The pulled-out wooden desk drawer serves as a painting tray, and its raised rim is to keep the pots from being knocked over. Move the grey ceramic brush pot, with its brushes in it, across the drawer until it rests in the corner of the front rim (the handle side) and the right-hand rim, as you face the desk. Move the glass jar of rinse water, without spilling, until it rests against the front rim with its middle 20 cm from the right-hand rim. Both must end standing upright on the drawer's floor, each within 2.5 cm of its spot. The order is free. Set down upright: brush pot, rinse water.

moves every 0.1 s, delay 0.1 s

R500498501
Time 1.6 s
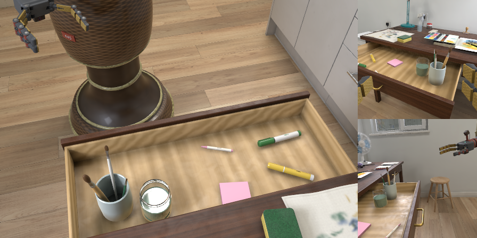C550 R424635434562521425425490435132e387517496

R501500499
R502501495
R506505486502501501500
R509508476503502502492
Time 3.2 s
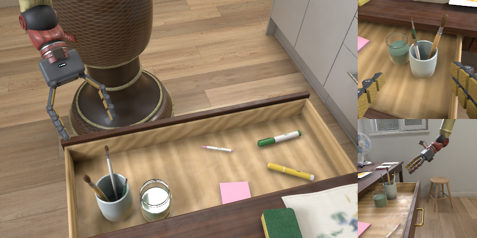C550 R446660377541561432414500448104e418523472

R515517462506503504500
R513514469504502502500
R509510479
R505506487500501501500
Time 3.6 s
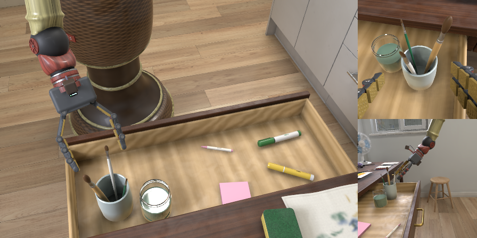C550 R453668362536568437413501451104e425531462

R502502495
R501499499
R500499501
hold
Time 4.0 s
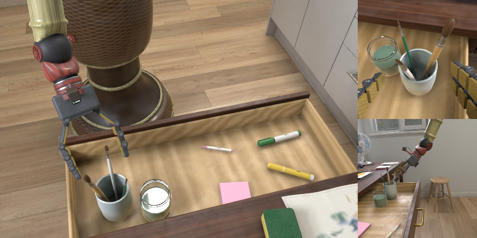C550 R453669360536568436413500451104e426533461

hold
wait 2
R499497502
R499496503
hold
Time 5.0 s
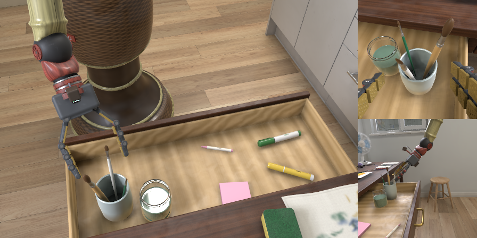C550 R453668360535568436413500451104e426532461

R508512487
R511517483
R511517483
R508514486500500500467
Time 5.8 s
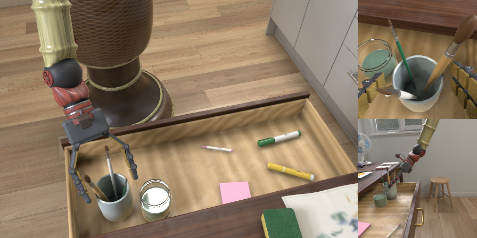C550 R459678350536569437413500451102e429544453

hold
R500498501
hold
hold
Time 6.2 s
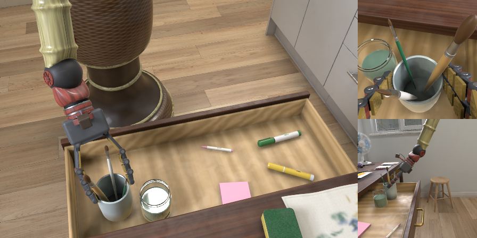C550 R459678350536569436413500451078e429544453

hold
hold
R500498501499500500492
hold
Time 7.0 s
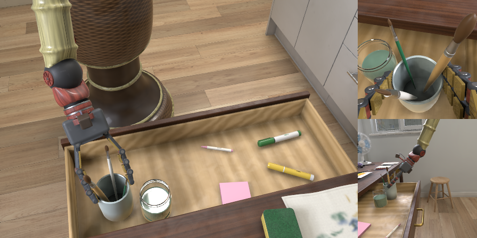C550 R459678350536568436413500451078e429544453

R493490510
R488489516500500500500
R481492524
R477494528
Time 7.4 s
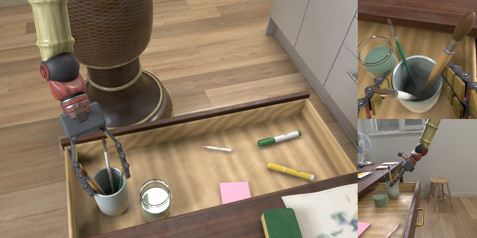C550 R454676356535568436413500451077e427539457

R473496533
R472497535
R474498533
R478499528
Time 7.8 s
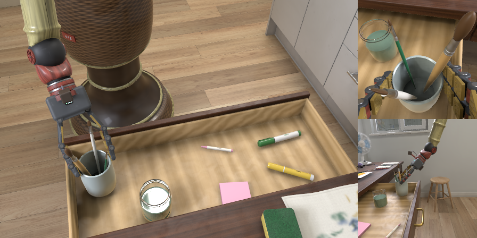C550 R444675369535568436413500451077e420535461

R483500522
R486502517
R491503512
R494501507
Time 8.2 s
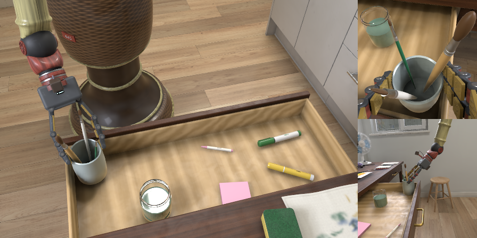C550 R438677375535568436413500451077e417534463

R497499504
R499498503
hold
hold
hold
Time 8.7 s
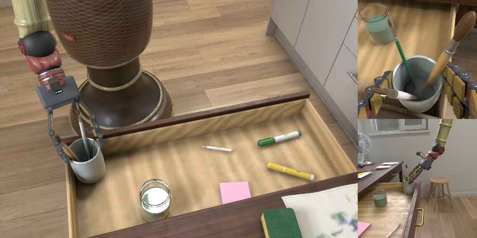C550 R437677377535568436413500451077e416534463

R498498502
R496498503
R496498503
R497498503
R498500502
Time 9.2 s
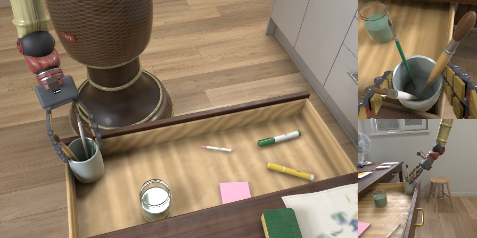C550 R436678377535568436413500451077e415534463

R499501502
R499500501
hold
hold
R500499501500500500522
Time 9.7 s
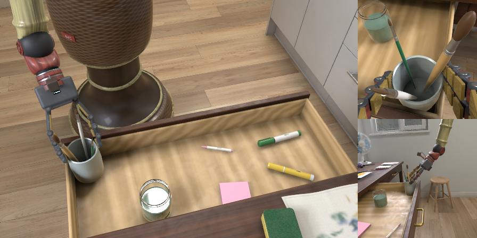C550 R436678377536568436413500451077e415535463

hold
hold
hold
hold
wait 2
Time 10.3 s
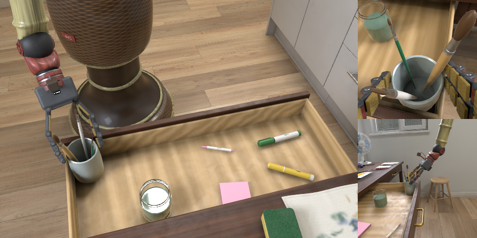C550 R436679377536568436413500451093e415535463

hold
hold
R498494504
R495489509
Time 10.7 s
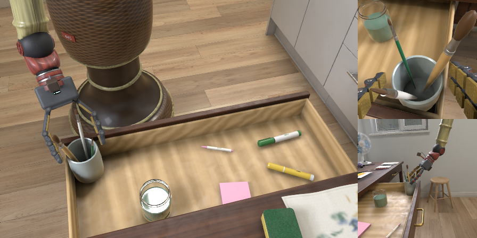C550 R436679377536568436413500451100e415535463

R491480517
R488473524500500500504
R486463530
R487456533501499500500
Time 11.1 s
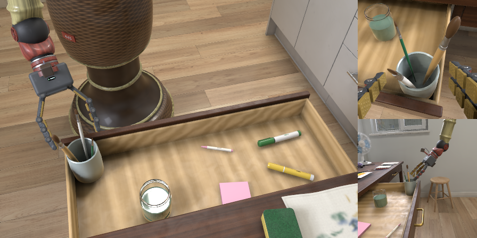C550 R432671384535568436413500451100e413529468

R495451528502497502500
R507452519505494504500
R526466498507492506500
R539484478508491507500
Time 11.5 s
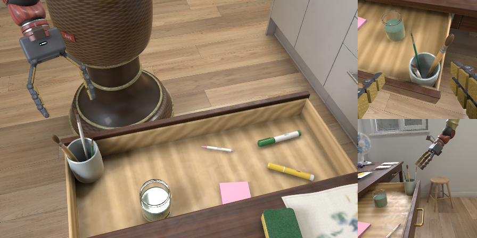C550 R434651393536573442416499446104e415510484

R546501465509491507500
R544507463509491507500
R539509466508491507500
R536509468507491506500
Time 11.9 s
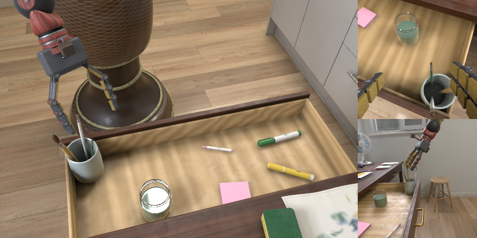C550 R451654378534583456423498436104e425513473

R536512468507491506500
R538515465507491506500
R538518464506492506500
R537519465506493505500
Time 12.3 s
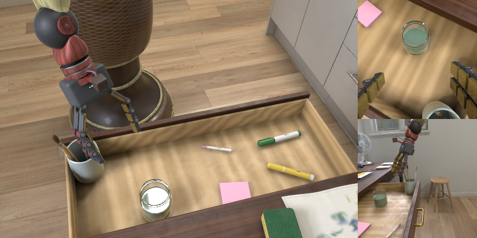C550 R467661364532590470432499427104e434525460

R532518469504495504500
R526515475502497503500
R518512484
R511508491
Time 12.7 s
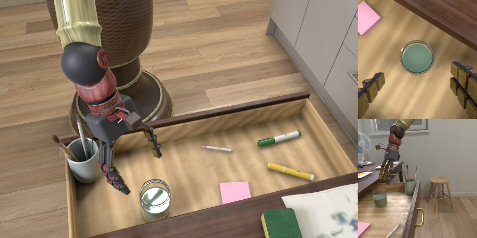C550 R477667353529593476436500423104e440537453

R505504496
hold
R500499501
hold
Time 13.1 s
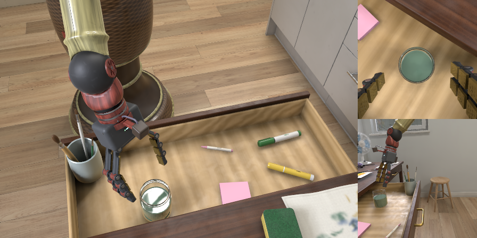C550 R479669351529592475436500423104e442541451

hold
R501502501
R502506500
R505514498
R507520496
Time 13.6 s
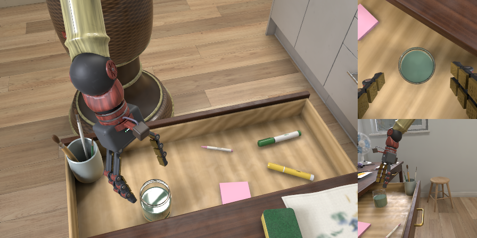C550 R480671351529592475436500423104e442542450

R508523495500499500500
R507523496
R505518497
R504514498500500499463
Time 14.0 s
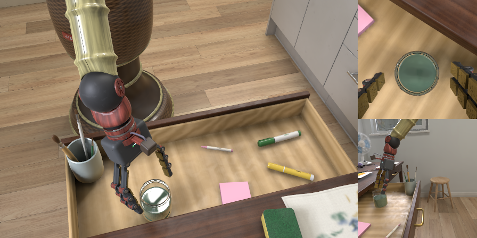C550 R483681348529593476436500423104e445552446

R503508499
R502504500
R501501501
hold
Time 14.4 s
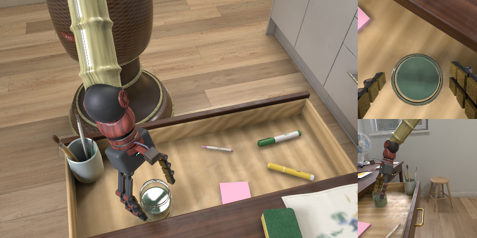C550 R484685348530592476436501423098e445555445

hold
hold
hold
R499495502
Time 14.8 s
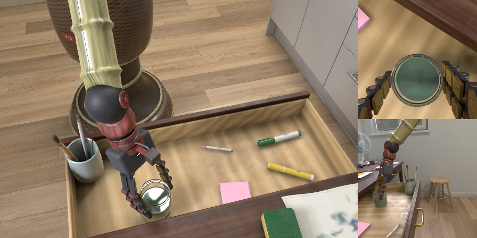C550 R484686347530592476436500423075e445555445

R498493504
R497490510500501500500
R496488517500502500500
R495489525499505500500
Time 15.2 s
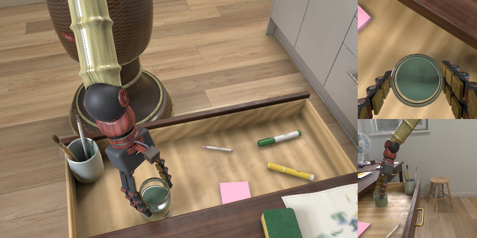C550 R484685349530592476436501423075e445553445

R493493533500508500490
R491496540500512500500
R490497544501515500500
R490497545501515501500
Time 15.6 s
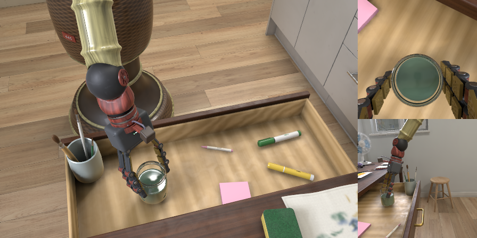C550 R481683361527592472428500430074e445542451

R490497543501514501500
R492497537500510500500
R493499532501507499500
R494501525
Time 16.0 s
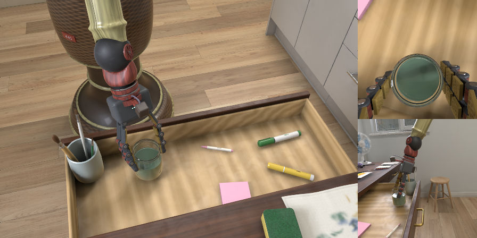C550 R478683377521592468416500446074e447533458

R494503521
R496502515
R497501510
hold
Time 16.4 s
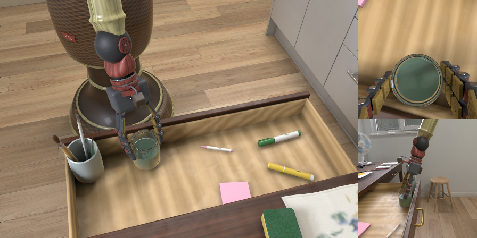C550 R476684385520593468415501448074e447531461

hold
R499497501499500500500
hold
hold
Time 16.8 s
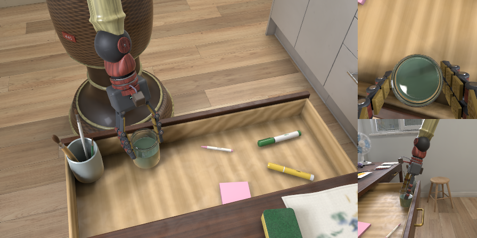C550 R476685386520592468415500448074e446531462

hold
hold
hold
R499499503
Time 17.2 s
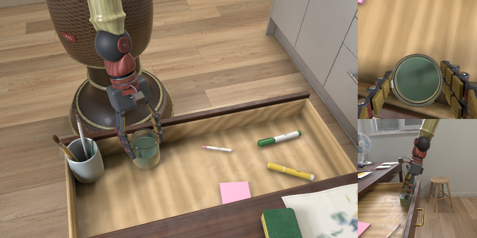C550 R476684386520592468415500448074e446531462

hold
hold
hold
hold
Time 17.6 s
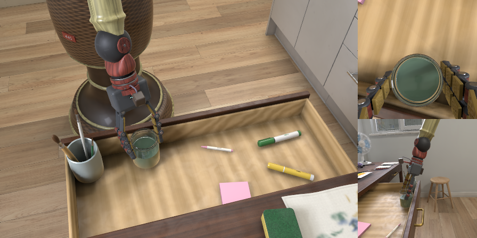C550 R476685386520592468415500448074e446531462

R499498503
R498498503
R498499504
hold
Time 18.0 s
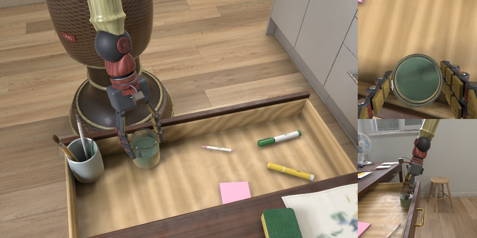C550 R476685386520592468415500448074e446531462

R498500503
R499501502
hold
hold
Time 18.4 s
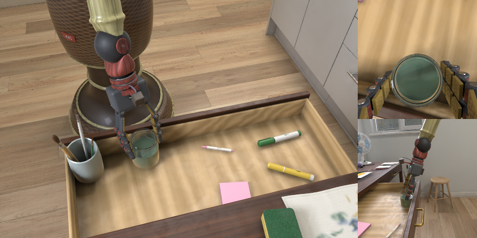C550 R475686386520592468415500448074e446532462

R499500502500500500519
hold
R499499502
hold
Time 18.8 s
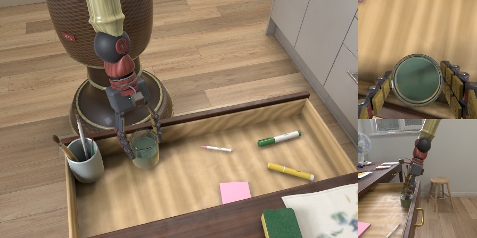C550 R475686386520592468415501448074e446532462

hold
hold
hold
hold
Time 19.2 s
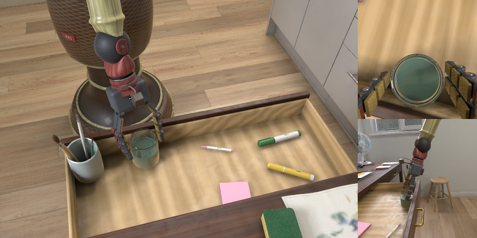C550 R475686386520592468415500448092e446532462

R500499502
hold
hold
R499498502
hold
hold
hold
R499498502
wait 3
R498495504
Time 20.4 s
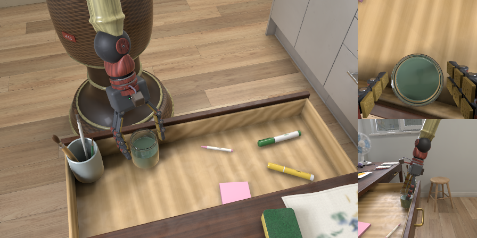C550 R475686386520592468415500448094e446532462

R497489506
R495478509
R493469512
R490459515
